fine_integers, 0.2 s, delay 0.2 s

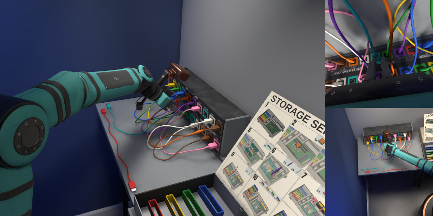R 863 -202 93, 43 -57 -70, 80 60 0, 14. Camera -97 -401 641, 85 23 -48, 27 -96 2
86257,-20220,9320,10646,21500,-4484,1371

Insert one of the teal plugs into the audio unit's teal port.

86148,-23081,5898,10669,21525,-4470,0
